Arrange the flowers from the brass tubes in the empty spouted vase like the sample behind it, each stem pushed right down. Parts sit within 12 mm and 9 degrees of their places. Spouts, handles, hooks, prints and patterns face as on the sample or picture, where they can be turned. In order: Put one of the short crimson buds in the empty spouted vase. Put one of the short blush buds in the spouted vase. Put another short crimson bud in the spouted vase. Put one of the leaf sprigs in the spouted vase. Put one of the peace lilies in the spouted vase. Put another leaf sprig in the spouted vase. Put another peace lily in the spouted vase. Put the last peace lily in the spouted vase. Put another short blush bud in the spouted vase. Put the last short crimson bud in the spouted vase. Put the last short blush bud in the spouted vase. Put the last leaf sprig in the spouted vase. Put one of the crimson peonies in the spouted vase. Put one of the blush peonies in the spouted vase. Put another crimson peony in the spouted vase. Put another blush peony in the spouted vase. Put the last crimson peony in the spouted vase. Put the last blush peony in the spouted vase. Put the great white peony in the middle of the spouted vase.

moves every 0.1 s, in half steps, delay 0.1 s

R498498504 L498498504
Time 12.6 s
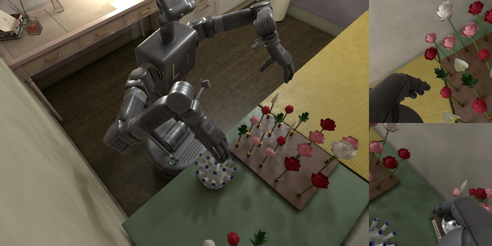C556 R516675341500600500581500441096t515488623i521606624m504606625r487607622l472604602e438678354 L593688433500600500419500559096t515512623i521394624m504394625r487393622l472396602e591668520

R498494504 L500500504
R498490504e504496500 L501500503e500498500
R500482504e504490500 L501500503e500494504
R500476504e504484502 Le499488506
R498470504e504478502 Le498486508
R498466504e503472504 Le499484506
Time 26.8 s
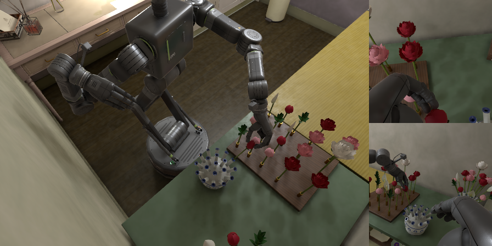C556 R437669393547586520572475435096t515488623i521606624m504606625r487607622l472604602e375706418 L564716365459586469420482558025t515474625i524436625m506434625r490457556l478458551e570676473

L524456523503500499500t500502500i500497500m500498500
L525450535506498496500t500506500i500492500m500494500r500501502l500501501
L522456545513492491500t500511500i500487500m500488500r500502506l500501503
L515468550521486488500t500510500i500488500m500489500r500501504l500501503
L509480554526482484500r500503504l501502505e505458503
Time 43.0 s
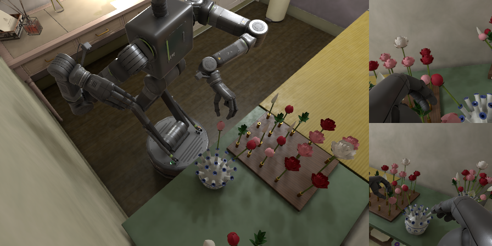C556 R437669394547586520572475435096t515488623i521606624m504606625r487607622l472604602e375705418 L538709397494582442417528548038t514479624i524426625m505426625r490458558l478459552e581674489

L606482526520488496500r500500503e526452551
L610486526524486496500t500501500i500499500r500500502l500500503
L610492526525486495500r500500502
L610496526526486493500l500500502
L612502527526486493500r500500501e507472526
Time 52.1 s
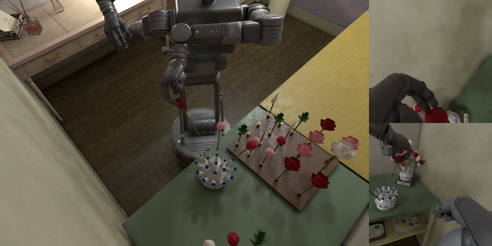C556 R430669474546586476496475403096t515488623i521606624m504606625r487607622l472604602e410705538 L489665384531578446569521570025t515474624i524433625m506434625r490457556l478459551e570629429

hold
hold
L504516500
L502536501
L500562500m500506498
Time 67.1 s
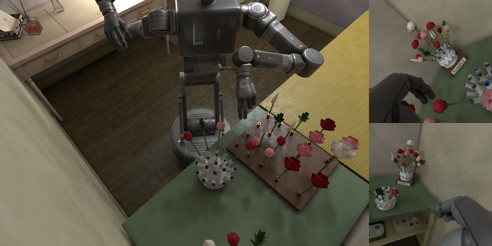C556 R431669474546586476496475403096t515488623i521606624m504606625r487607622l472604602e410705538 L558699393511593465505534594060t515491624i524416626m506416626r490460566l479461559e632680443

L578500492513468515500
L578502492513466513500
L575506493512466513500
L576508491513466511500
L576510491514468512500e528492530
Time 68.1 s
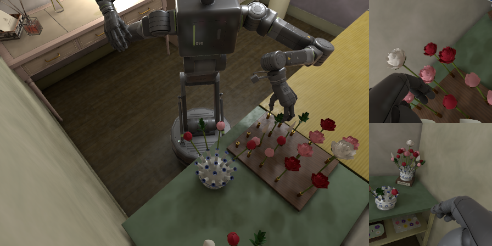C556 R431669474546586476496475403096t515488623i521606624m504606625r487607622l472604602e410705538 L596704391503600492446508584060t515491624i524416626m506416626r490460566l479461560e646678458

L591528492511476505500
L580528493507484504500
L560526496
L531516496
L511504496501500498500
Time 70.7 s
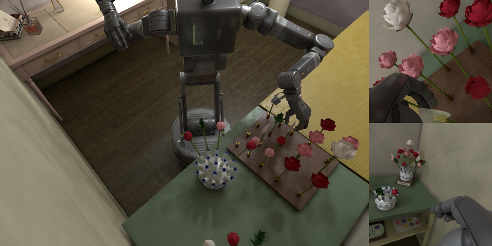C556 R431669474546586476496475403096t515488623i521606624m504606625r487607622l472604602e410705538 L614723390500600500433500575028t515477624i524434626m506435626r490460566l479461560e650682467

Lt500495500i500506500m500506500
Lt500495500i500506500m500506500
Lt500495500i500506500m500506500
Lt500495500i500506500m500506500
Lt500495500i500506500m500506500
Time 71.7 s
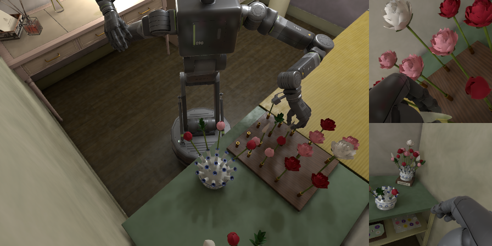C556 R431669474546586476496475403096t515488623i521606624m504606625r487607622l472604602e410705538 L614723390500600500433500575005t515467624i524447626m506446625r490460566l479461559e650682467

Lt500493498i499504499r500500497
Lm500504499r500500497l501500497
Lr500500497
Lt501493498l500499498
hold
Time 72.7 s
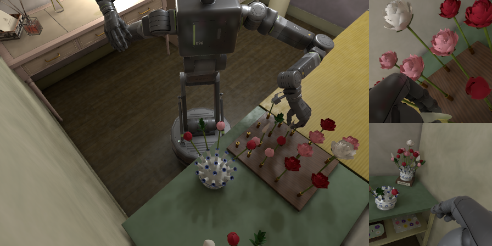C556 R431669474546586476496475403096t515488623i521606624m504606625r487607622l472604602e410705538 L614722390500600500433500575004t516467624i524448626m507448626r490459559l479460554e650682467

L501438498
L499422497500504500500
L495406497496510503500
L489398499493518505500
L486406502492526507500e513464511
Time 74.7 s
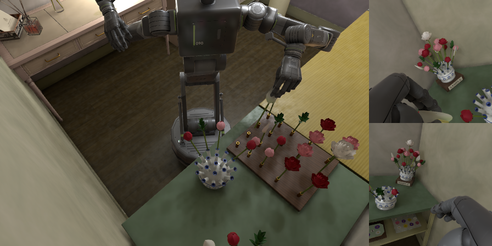C556 R431669474546586476496475403096t515488623i521606624m504606625r487607622l472604602e410705538 L579673393474591468516536592004t516466624i524448626m506448626r490459559l478459553e654673471

L454556502479530498500
L458560499477530497500t500494498
L459564497477530497500
L460570496479528498500
L457580492481524497500m500502499
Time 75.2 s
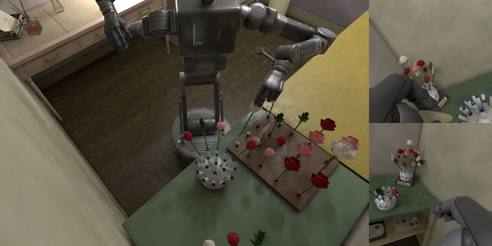C556 R431669474546586476496475403096t515488623i521606624m504606625r487607622l472604602e410705538 L566690394465584459542554573004t515466624i524448626m506448626r490459559l478459553e654681477

L460578487486518497500
L468566484490510497500
L480542486
L491518491
hold
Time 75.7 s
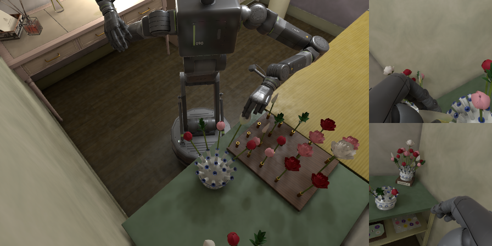C556 R431669474546586476496475403096t515488623i521606624m504606625r487607622l472604602e410705538 L559703391462581455549558565004t515466624i524448626m506447626r490459559l478459553e651690475

hold
hold
L501500498
L501500498499500502500
L499498497494498504500
L499498497489498504500
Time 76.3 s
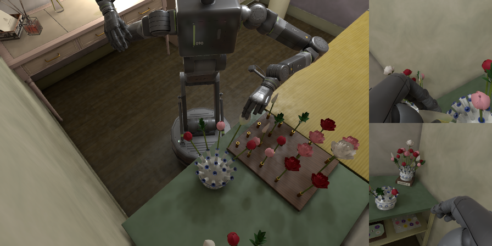C556 R431669474546586476496475403096t515488623i521606624m504606625r487607622l472604602e410705538 L559703391462580454548560564004t515466624i524448626m506447626r490459559l478459553e650692475

L499500497488498505500
L500500496489498504500
L499500497494498504500
hold
Li498504498
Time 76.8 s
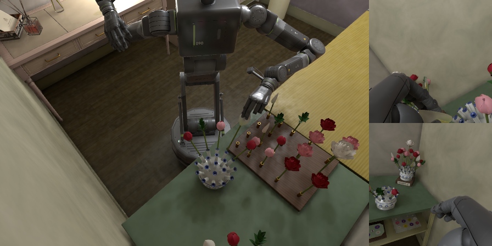C556 R431669474546586476496475403096t515488623i521606624m504606625r487607622l472604602e410705538 L558703390460575448545566561004t515466624i524448626m506447626r490459559l478459553e650695477

hold
hold
L500506496501500498500
L499510493
L497510492501498498500
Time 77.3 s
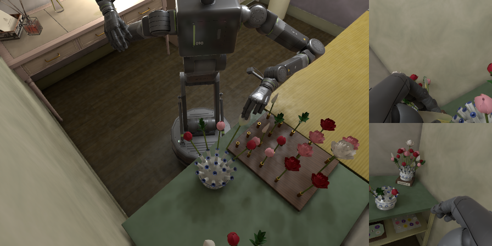C556 R431669474546586476496475403096t515488623i521606624m504606625r487607622l472604602e410705538 L558704390461576448545565561004t515466624i523448625m506447626r490459559l478459553e649696477

L496510491
L496512491
L496516491
L496514491
L496512491
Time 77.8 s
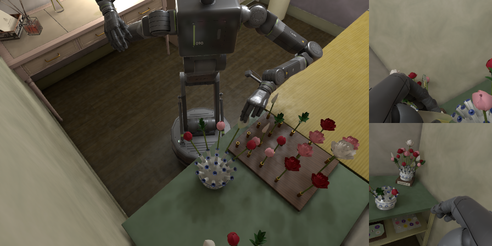C556 R431669474546586476496475403096t515488623i521606624m504606625r487607622l472604602e410705538 L557707389462576447545565561003t515466624i523448625m506448626r490459559l478459553e647699476

Lt501493499m500503499r500499499
Lt501493499i500504499l500500499
Lt501492498m500504498r499499498
Ll500500498
Lt500494498i499503498m500503498l500500499
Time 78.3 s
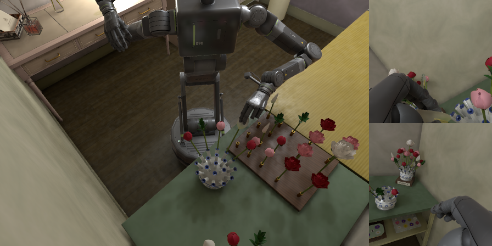C556 R431669474546586476496475403096t515488623i521606624m504606625r487607622l472604602e410705538 L556708388462576448545565561003t515466624i524448626m506447626r490458557l478459552e647700475

L502496501r500500501l501500500
L505492503i499503499l501500501
L511488501
L514488498
L513492497
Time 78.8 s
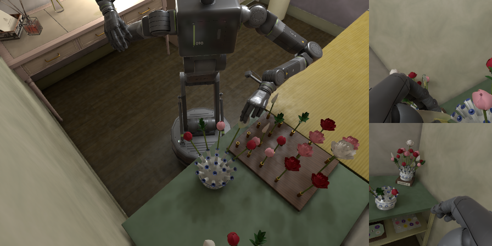C556 R431669474546586476496475403096t515488623i521606624m504606625r487607622l472604602e410705538 L558706388462576447545565561004t515467624i524448626m506446626r490458558l478459552e648698476

hold
hold
hold
L499504502
L499508506
L498510504
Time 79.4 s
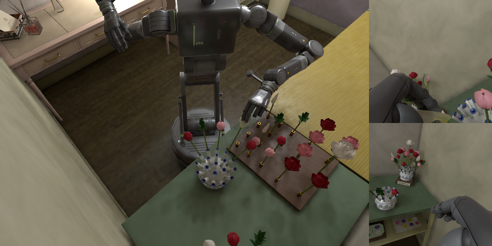C556 R431669474546586476496475403096t515488623i521606624m504606625r487607622l472604602e410705538 L558707389462576448545565561004t515467624i524448626m506446626r490458558l478459552e648698477

L497510496
L496510494t501493499r500500501l500500501
L498508495
L500504496
hold
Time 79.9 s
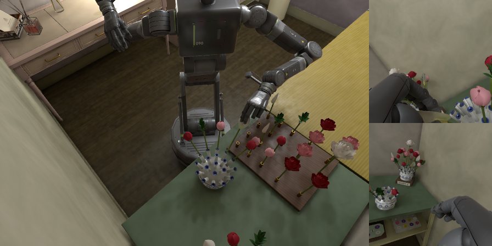C556 R431669474546586476496475403096t515488623i521606624m504606625r487607622l472604602e410705538 L558709389462576448545565561005t515467625i524448626m506446626r490458559l478459553e648699477

hold
L501500498
L501504498
L499508497
L496510494
L497510492
L496512491t502492497i499504498
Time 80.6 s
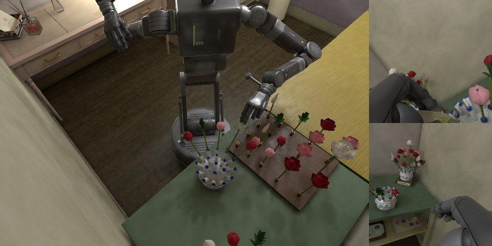C556 R431669474546586476496475403096t515488623i521606624m504606625r487607622l472604602e410705538 L557710388462576447545565561004t515466625i524448626m506446626r490458559l478459553e647700477

L497510492m500504498r500500499l501500499
Lt502491497i499505498m500505498r500500498
Ll500500498
Lr500499498
hold
L496504494498502499500
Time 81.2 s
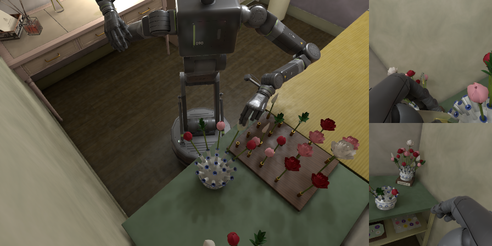C556 R431669474546586476496475403096t515488623i521606624m504606625r487607622l472604602e410705538 L557711388462576447545565561004t516466624i524448625m507447626r490457557l478459551e646701476

L492512489497506496500
L487518485497508496500
L487518482497508496500
L487518482497506496500
L488516483497506496500
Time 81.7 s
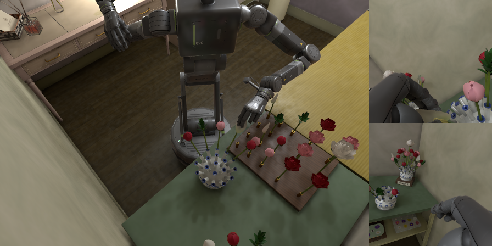C556 R431669474546586476496475403096t515488623i521606624m504606625r487607622l472604602e410705538 L554714385461576448550565557004t516466624i524448625m507447626r490457556l478459551e645701473

L491514487497506496500
L494510490
L495508493
L498504495500502500500
hold
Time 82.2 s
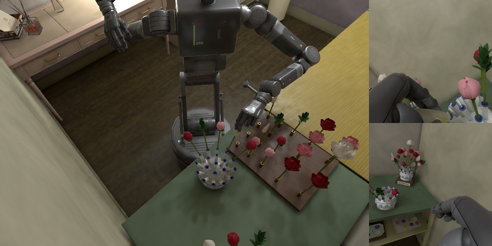C556 R431669474546586476496475403096t515488623i521606624m504606625r487607622l472604602e410705538 L552716384461575447553565554004t516466624i524448625m507447626r490457556l478459551e644701471

hold
hold
L501502498t501495499i499502499m499502499
L501498498t500501500i500501500m500501500
L501498498i500499500m500499500
L502496501t500501500i500498500m500498500
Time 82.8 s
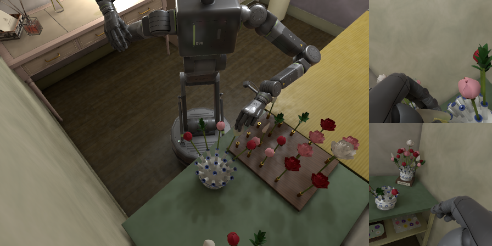C556 R431669474546586476496475403096t515488623i521606624m504606625r487607622l472604602e410705538 L552716384460576448553565554006t516468624i524448626m507446626r490457556l478459551e645700471

L507488508t500501500i500497500m500497500
L514476516t500503500i500497500m500497500
L525464521t500508500i500489500m500489499r500502503l500500502
L535460524504496500500t500513500i500485500m500484499r500503504l500501503
L542466523511488501500t500516500i499482500m500482500r500502507l501502506
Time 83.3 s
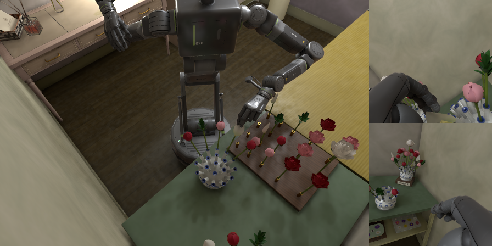C556 R431669474546586476496475403096t515488623i521606624m504606625r487607622l472604602e410705538 L557710388461576448553565555026t516476624i524436625m507434625r490459559l478459553e649695475

L547476519519480503500t499517500i499481500m500483500e523468530
L545484513523476503500t499516500i500483500m499484500r500500504l500500503e519468521
L540486509526474502500t500510500i500489500r500500502l500500502e513474511
L537492507527474500500t500503500r500500502
L535494506525472499500t500499500
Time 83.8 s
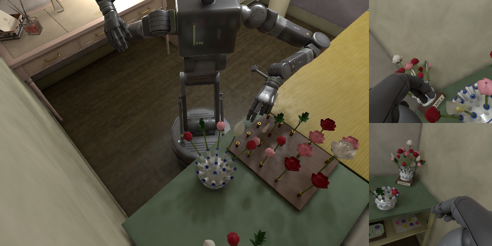C556 R431669474546586476496475403096t515488623i521606624m504606625r487607622l472604602e410705538 L568706393470585457538552576068t515496625i524413626m506413625r490460565l478461559e653688480

L536494504523472498500t500498500l501500501
L537496507523472498500
L538498505525472499500
L537500507523472498500
L538502505521470497500
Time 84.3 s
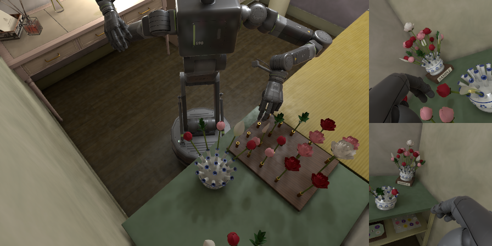C556 R431669474546586476496475403096t515488623i521606624m504606625r487607622l472604602e410705538 L577705395480593469517534592066t515494625i524413626m506412625r490460566l479461559e654685479

L535504506522470496500
L535506506522470496500
L536508504521470495500
L536510504518470496500
L533510505519470494500
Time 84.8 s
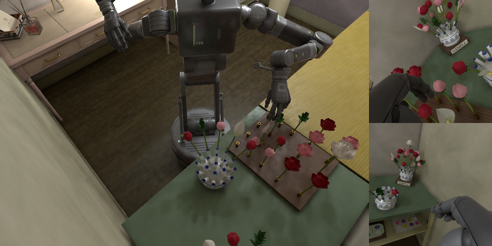C556 R431669474546586476496475403096t515488623i521606624m504606625r487607622l472604602e410705538 L587707398490598482493517598066t515494625i524413626m506412625r490460566l479461559e653685475

L535512506519468494500
L536512504519468494500
L538516505517468493500
L541520507517472493500
L543524508512478495500
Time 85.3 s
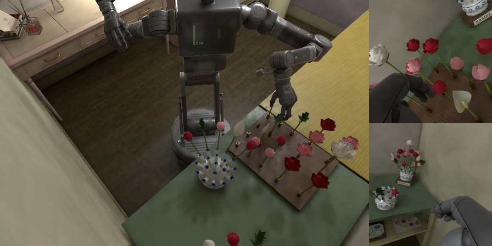C556 R431669474546586476496475403096t515488623i521606624m504606625r487607622l472604602e410705538 L597711400498600496466503594066t515494625i524413626m506412625r490460566l479461559e651686471

L539524506508486497500
L524518505505494498500
L511508501503498499500
L501500498
hold
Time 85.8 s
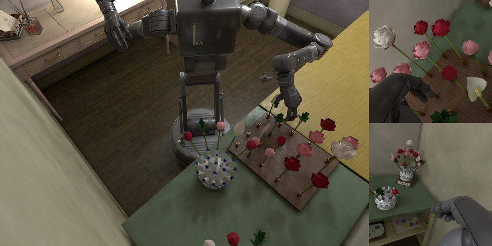C556 R431669474546586476496475403096t515488623i521606624m504606625r487607622l472604602e410705538 L602715402500600500460500592066t515494625i524413626m506412625r490460566l479461559e652685473

hold
hold
L504520497t500498500i500502500m500503500
L504540496t500496500i500504500m500505500
L506552496t500496500i500504500m500505500e502510514
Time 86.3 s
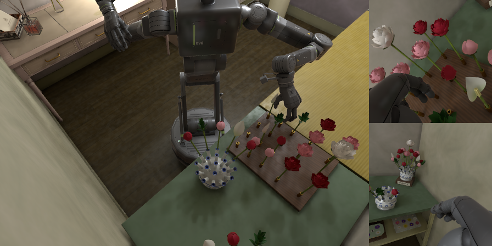C556 R431669474546586476496475403096t515488623i521606624m504606625r487607622l472604602e410705538 L602719401500600500460500592062t515492625i524415626m506415625r490460566l479461559e652686474

L504548497500498500500t500496500i500504500m500505500e502506510
L501538498t500496500i500505500m500505500
L499526497t500496500i500505500m500505500
L501514498t500496500i500505500m500505500
Lt500496500i500505500m500505500
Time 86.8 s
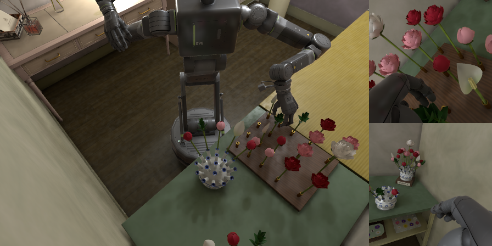C556 R431669474546586476496475403096t515488623i521606624m504606625r487607622l472604602e410705538 L603727401500600500459500591050t515487625i524422626m506422625r490460566l479461559e652688476

Lt500501500i500505500m501500500
Li500506500
Lt500495499i500501499m500502499
Lt501489499i500502499m500505499r500500497l500500498
Lt501488499
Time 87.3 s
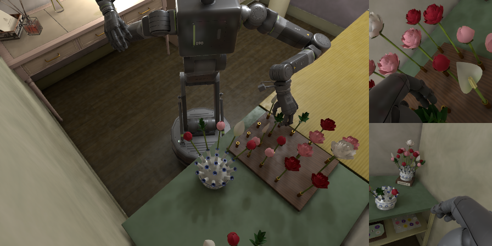C556 R431669474546586476496475403096t515488623i521606624m504606625r487607622l472604602e410705538 L603727401500600500459500591046t515486624i524425625m506424625r490460565l479461559e652688476

Li499504499m500505499r500500497l501500497
Lt500491499i499505499r500500497
Lt500492499l501499498
Lr500500497l500500498
L499490497
L499472497i500504500r500499497l500500498
